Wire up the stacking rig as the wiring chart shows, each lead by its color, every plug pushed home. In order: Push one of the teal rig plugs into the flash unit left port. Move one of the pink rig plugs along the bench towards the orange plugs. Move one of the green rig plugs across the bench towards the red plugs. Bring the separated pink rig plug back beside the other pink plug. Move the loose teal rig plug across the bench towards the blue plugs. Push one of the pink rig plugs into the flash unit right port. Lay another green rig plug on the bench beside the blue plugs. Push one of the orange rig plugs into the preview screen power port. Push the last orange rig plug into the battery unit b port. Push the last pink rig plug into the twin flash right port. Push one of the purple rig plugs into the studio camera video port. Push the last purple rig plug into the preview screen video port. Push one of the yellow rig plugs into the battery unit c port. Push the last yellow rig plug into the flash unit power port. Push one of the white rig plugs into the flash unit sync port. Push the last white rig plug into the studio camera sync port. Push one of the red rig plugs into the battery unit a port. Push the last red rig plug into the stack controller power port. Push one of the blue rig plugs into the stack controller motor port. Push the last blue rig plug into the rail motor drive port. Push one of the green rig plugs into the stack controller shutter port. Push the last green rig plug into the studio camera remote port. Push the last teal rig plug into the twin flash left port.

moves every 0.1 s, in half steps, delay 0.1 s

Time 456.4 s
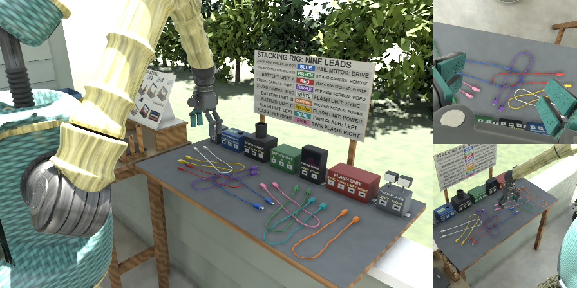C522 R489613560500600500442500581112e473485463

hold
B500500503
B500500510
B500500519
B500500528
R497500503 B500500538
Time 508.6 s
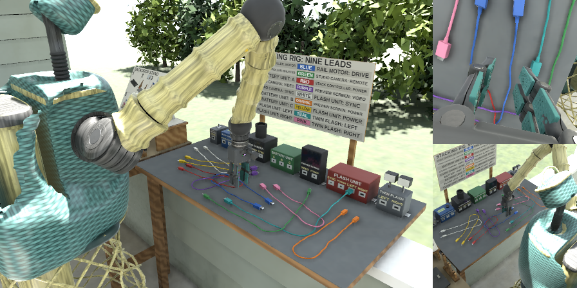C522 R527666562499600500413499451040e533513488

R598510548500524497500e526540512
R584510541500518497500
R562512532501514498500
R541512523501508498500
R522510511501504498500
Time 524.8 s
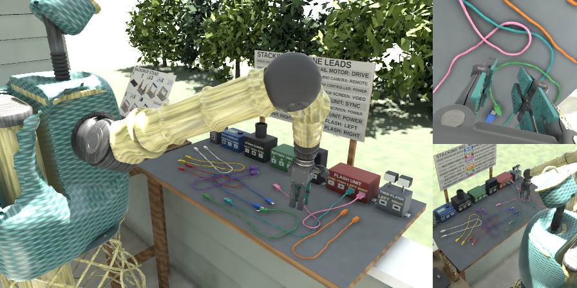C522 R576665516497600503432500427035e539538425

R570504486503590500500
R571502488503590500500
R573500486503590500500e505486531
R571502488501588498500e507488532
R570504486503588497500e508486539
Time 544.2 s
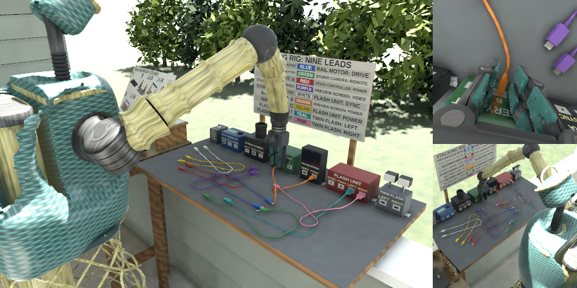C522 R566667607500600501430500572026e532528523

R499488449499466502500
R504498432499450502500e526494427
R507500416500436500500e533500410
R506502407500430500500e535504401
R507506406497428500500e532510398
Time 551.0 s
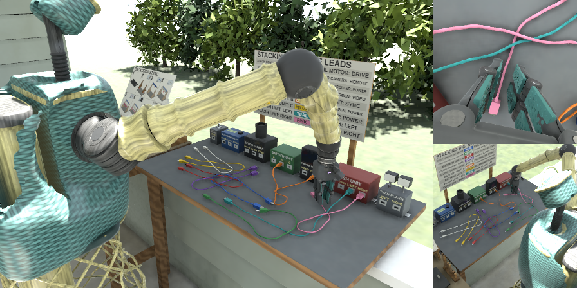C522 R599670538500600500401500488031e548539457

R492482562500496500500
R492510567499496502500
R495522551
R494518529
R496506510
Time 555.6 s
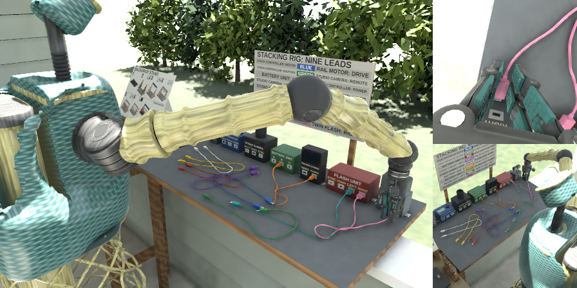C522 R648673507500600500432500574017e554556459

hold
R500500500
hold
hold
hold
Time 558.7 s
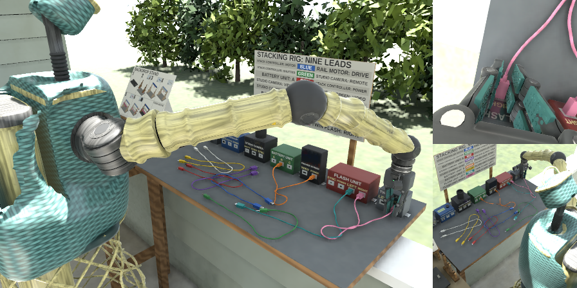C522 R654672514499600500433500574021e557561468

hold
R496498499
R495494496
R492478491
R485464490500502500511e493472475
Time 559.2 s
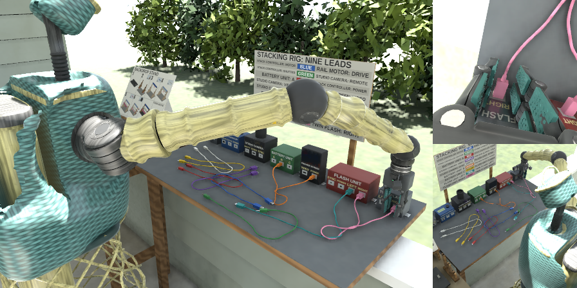C522 R653671513500600500432500574031e556559466

R471462506e488464477
R456470526e488460487
R436482553500504500500e486452501
R415492574500506500500e484448515
R401496587499506502500e482446530
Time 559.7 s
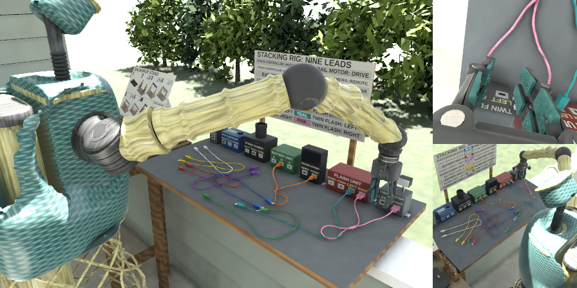C522 R639665523500600500435500576042e552547464

R399496592499506502500e482450540
R399498595500506500500e482454548
R398502597500506500500e481456555
R398502597500506500500e482460561
R398502597502506501500
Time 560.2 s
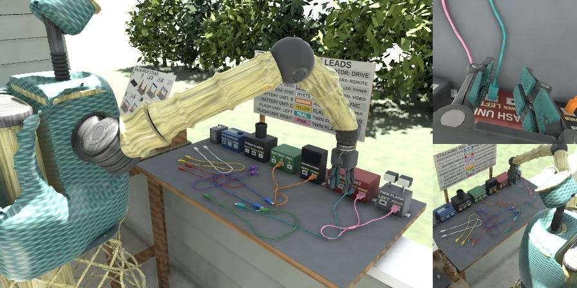C522 R611665549501600500439501579042e547534478

R399502595500506503500
R398502597500508503500e473470577
R398502597502508501500e471474576
R398500597500506500500e469476579
R399500595500506500500
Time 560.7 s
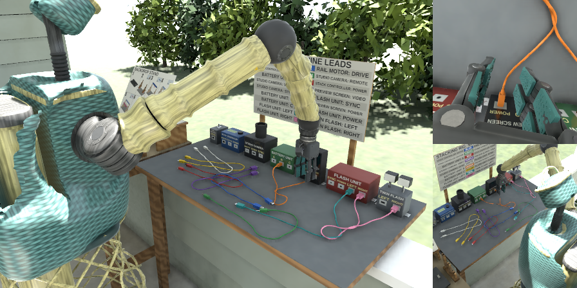C522 R584666575500600499445501583042e539525500

R399502595502506501500
R399502595502506501500e461486582
R399502595502506501500e458490585
R399504592500506500500e455492585
R400504594500506500500e454496584
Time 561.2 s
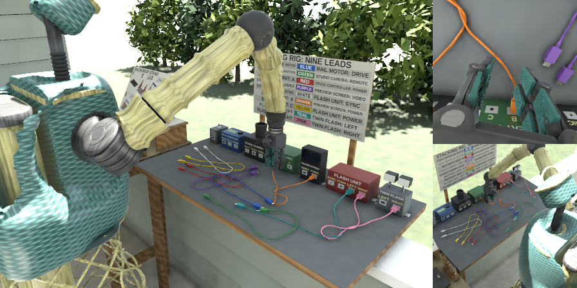C522 R556667601500600500450501586042e527521524

R412506583502506501500
R427506569502504501500
R448508548
R468510531500502500500
R485506514
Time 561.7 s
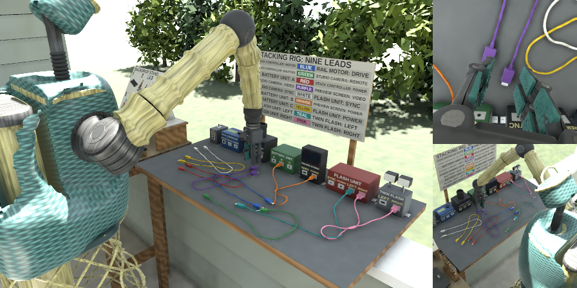C522 R539669617500600499453501588042e517521540

R496502505
hold
hold
hold
hold
R501498498
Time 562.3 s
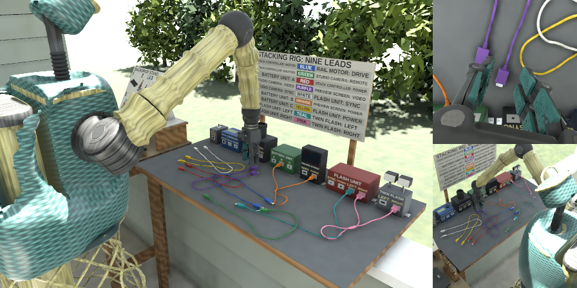C522 R538669618500600499453501588042e517522541

hold
hold
R498500499
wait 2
R500514500500500500492
R500528500500502500500
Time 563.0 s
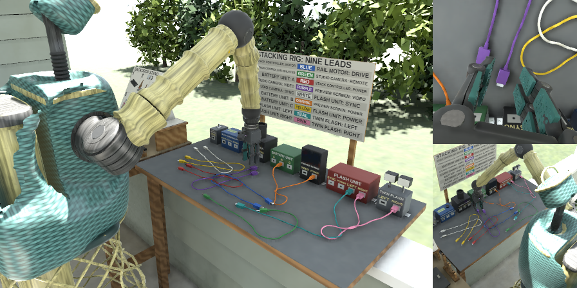C522 R538670617500600500453500588042e517522541

R499532502
R499524502e506516505
R498518499
R498516499
R500514500
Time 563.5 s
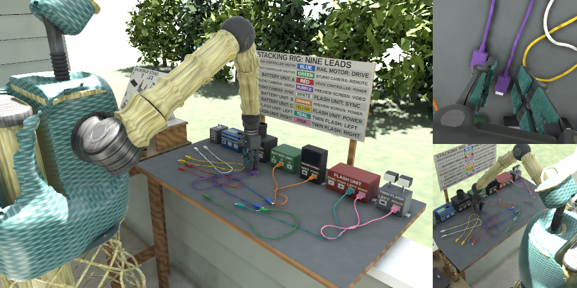C522 R538677617500600499454500589034e518527543

R499514502
R500510500
hold
hold
R500502500500502500466
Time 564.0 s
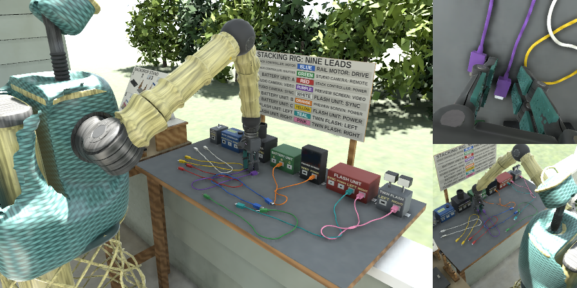C522 R538679617500600500454500589034e519528544

hold
hold
hold
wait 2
R500478500
R499452502500498500500
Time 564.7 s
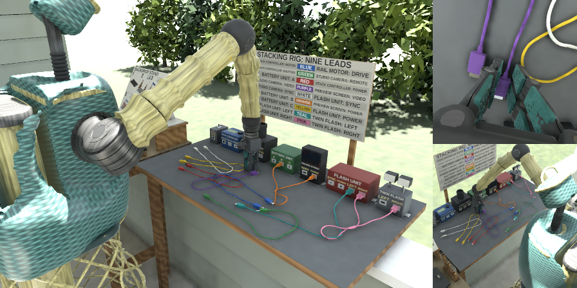C522 R538679617500600500455500589019e518527544

R492434506500496500500
R483436514500490500500
R468458533500478500500e493486496
R457486550500468500500
R469514555500470500500
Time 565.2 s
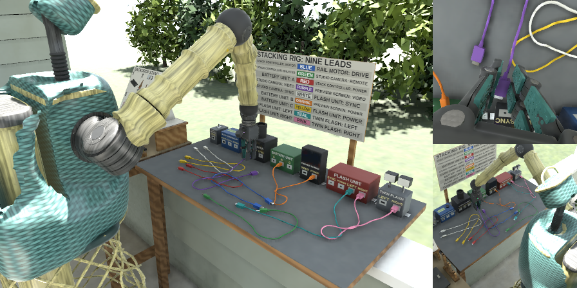C522 R533665622500600500444500583019e515521542

R490530552500478500500
R507534541
R517528526
R514514512
hold
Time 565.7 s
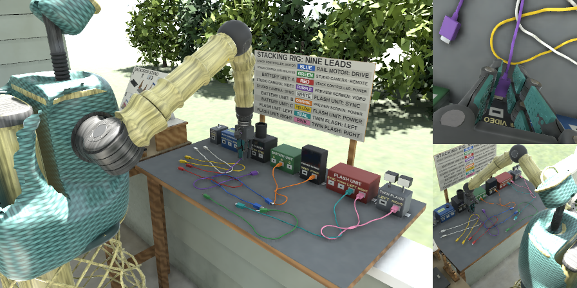C522 R533672633500600500434500575019e517531549

hold
R498498499500498500500
R500500500
hold
R502500501
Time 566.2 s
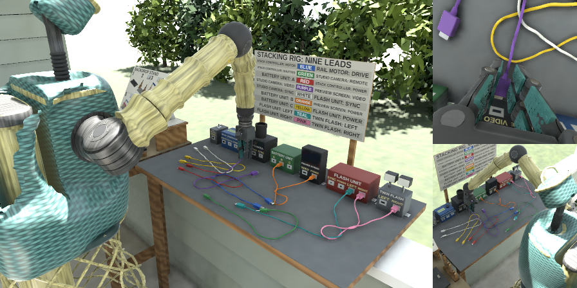C522 R533672633500600500433500574019e517531549

R505498510
R510500519
R514500523
R516500522
R513498516
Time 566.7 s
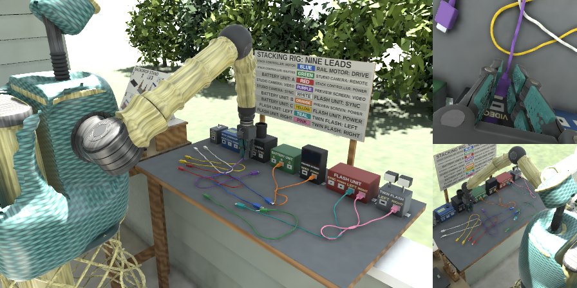C522 R536672637500600500433500574019e517534551

R509500511
R508500509
R508500509e506510500
R511500509e508512499
R514502512
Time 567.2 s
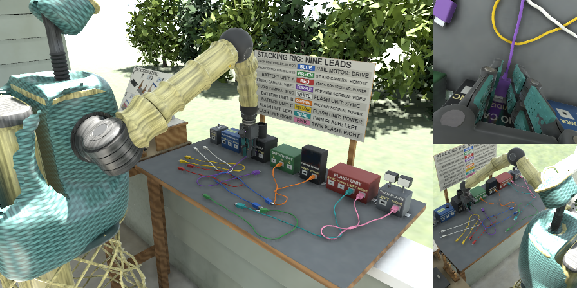C522 R538672640500600499433500574019e518536551

R514502515
R514502515
hold
hold
R505502504
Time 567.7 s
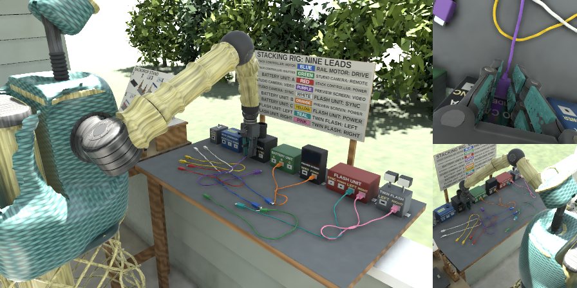C522 R539672641499600499433500574019e519538551

R500502500503500497514
R498502499
hold
hold
R497496497
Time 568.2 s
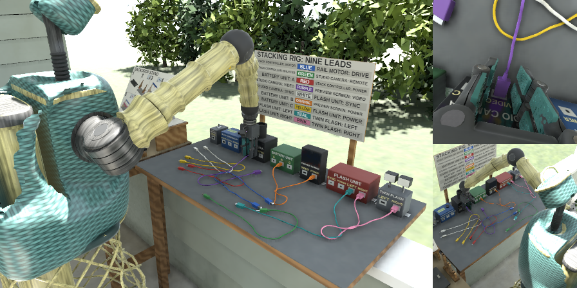C522 R539672641500600500433500574033e518536551

R494484495
R488468490500502500509
R486464477500504500500
R487470463501506498500
R491484440503512497500
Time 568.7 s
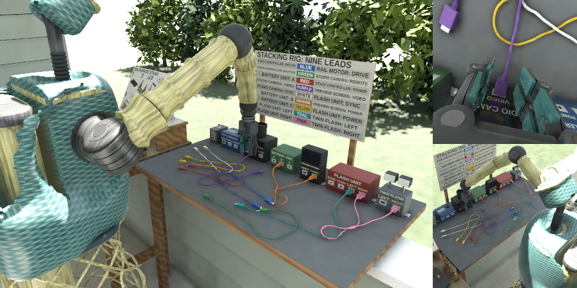C522 R536666637501600500435500576042e516528547

R494496418504520495500e490444460
R496504404505524494500e486444461
R497508400505524494500
R498510411502520494500
R498512426501516496500
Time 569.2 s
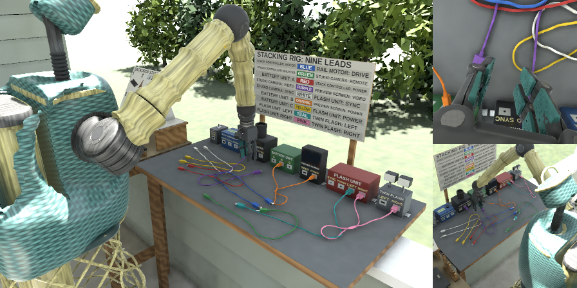C522 R535666613506600505450499587042e511513539

R498512451500510497500
R499512467498506499500
R500510484
hold
hold
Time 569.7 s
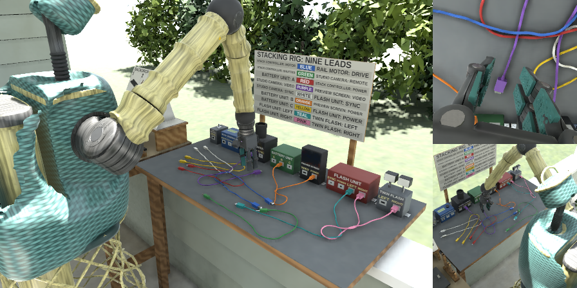C522 R535669603508600504456500590042e509511539

hold
R508512507500502500492
R514524512500504500500
R514530512500504500500
R511526509
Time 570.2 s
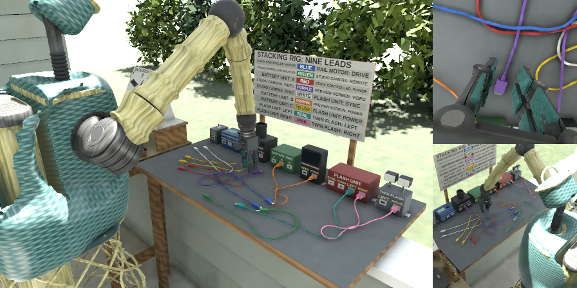C522 R537674605508600504458500591034e510515541

R505520504
R502516501
R502516501
R502516501
R500510500e505508504
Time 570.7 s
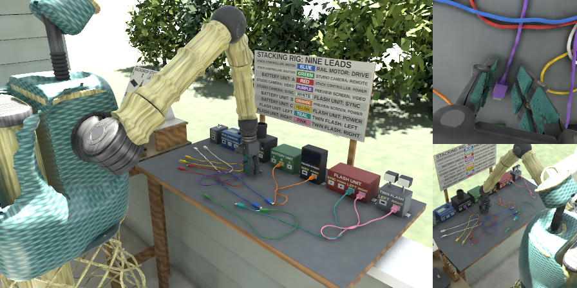C522 R538679606508600504458500591034e511519544

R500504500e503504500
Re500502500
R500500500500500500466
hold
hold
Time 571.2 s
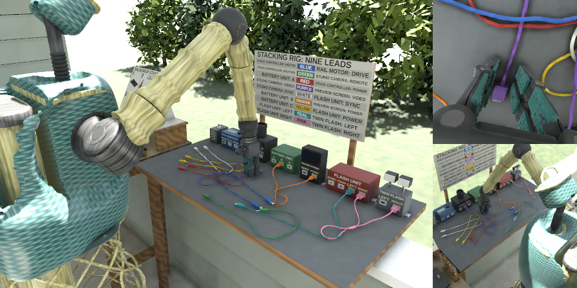C522 R538679606508600504459500591019e512519544

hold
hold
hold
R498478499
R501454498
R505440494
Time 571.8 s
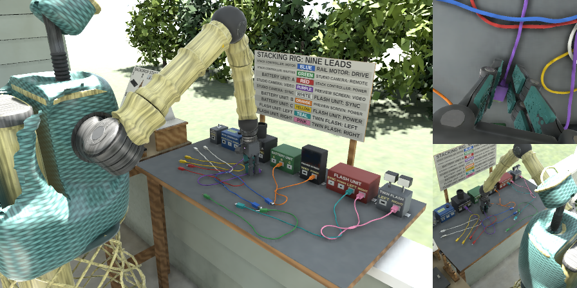C522 R538675605509600504458500591019e511516542

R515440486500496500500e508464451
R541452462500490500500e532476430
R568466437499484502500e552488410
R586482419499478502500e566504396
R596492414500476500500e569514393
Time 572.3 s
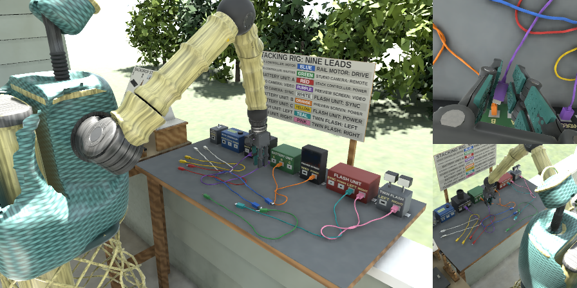C522 R552663593508600505448500585020e521511521

R597506412500476500500e566526396
R596516417498476499500e564536405
R588528441498480499500e555546434
R575534472500488500500
R551534499498494499500
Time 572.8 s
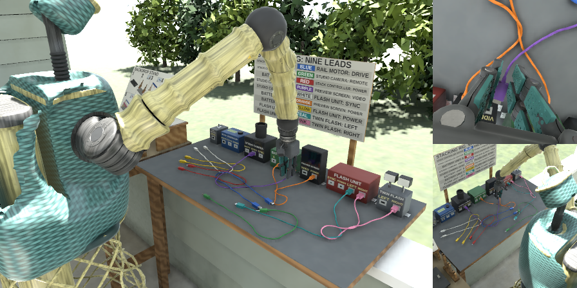C522 R577669575506600506433499574019e537522499

R529524515
R511512512
R500502506
hold
hold
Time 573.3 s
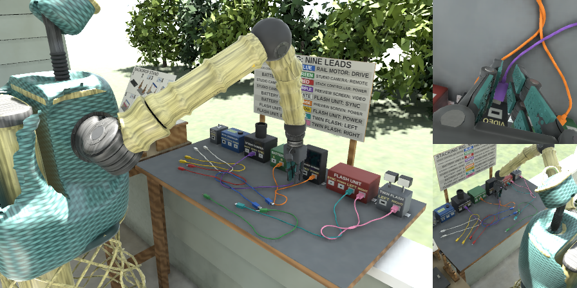C522 R581672577507600506432500573019e539526502

hold
hold
hold
R499498502
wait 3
R498484493
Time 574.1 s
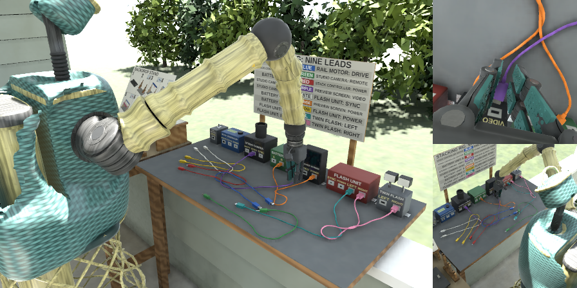C522 R581672577507600506432500573019e539526502

R496472483499500502500
R491474455496500505500
R489488430493500508500e506490441
R490506423493500508500
R491522428493500508500
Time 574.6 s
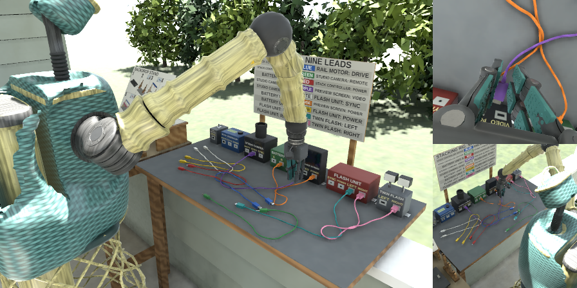C522 R579668566503600503432500573019e539522490

R492530454495500506500
R496530478
R498526493
R498520499
R500516500
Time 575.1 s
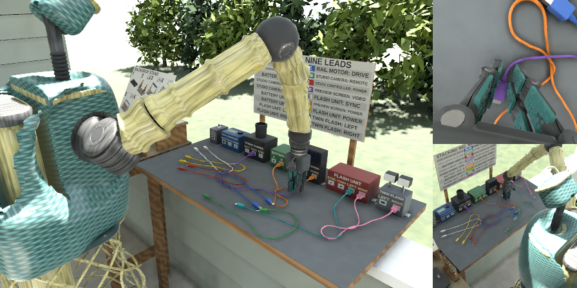C522 R578675557500600500432500573019e541525489

R500514500
R499508502
hold
hold
hold
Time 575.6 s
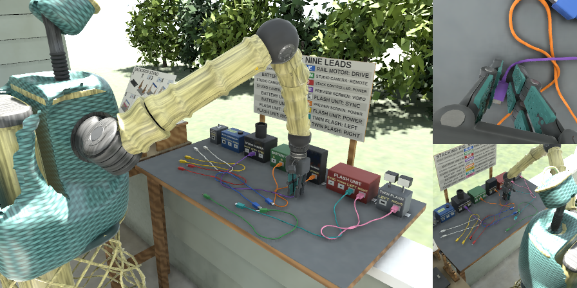C522 R578677557500600500432500573019e541526490

R497502500499500502511
R497498500
R499496502
R499492502501500498500
R499482502504500495500
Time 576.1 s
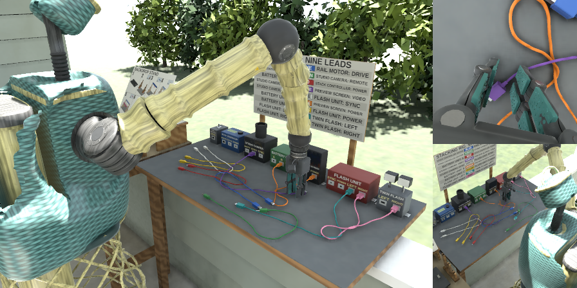C522 R578677557500600500432500574030e541526490

R500470500508500491512e487474481
R500464500508500491500e484468478
R497466500507500492500
R500478503504500495500
hold
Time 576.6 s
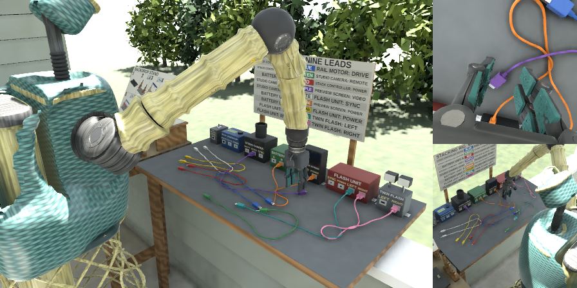C522 R578669557507600506432500573042e537518487

hold
hold
hold
hold
R497502503500514500492
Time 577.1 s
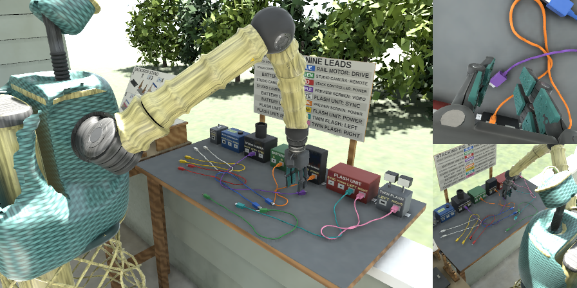C522 R578669557507600506432500573042e537519487

R499508504499530502500
R498512509496544505500
R498516509498554506500
R496520507499546504500
R499522504497532503500
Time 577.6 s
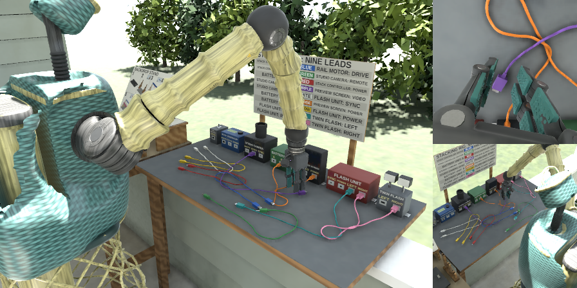C522 R577673559505600502465500594034e535518498

R500520503499518502500e506514518
R499520502500508500500
R500520500
R500516500
R500510500
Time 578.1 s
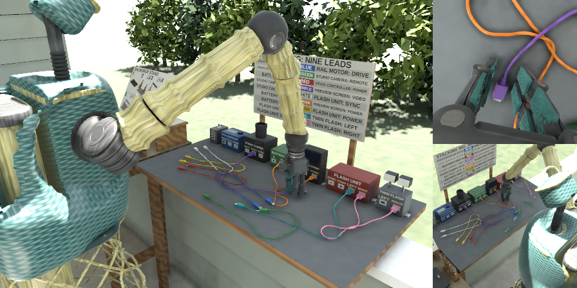C522 R578679559504600501474500596034e536522502

R500506500500500500466
hold
hold
hold
hold
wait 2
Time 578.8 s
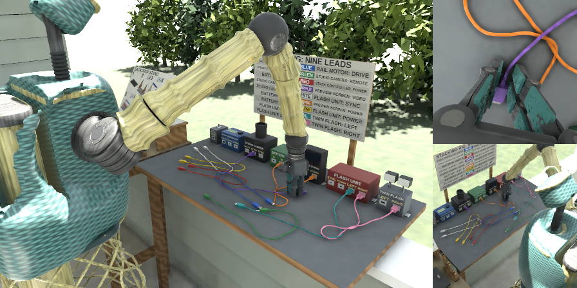C522 R578679559504600501474500596019e537522503

R499480502
R499460502
R499444502500498500500
R496438505500494500500
R493454520501480498500e490480478
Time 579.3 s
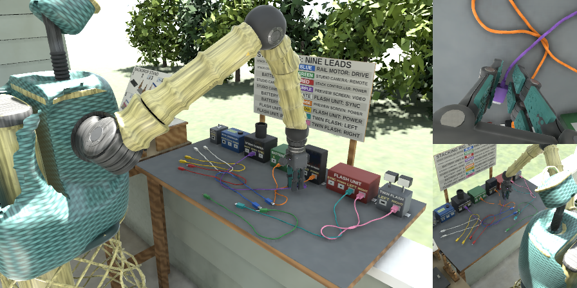C522 R578669560504600502472500596019e533516498

R491474535501464496500e500498487
R492496546501452496500
R494508553502448494500
R504524551504460495500
R516532546503474497500
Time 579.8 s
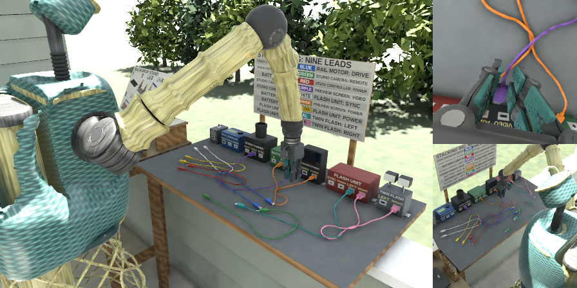C522 R576668572507600505437500577019e536520499

R524530534
R521522521
R509510511
hold
hold
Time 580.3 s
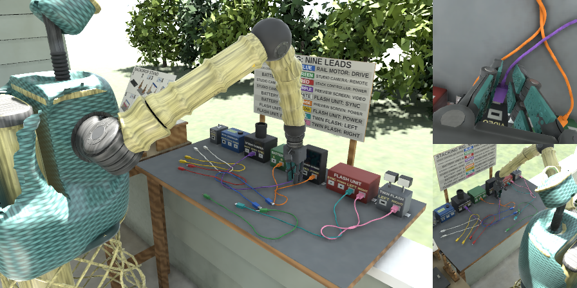C522 R580673577507600506433500574019e539526502

R498500499500498500500
hold
hold
hold
hold
R500498503
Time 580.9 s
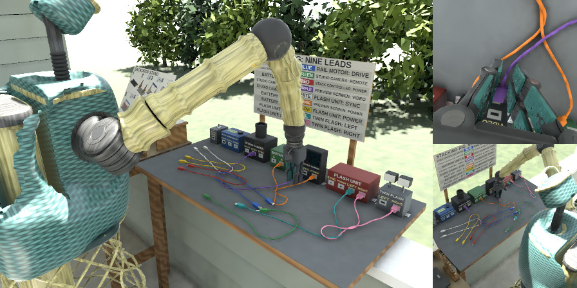C522 R580673577507600506432500574019e539526502

R505498507
R505498510
R505500510
R506498511
R506498511
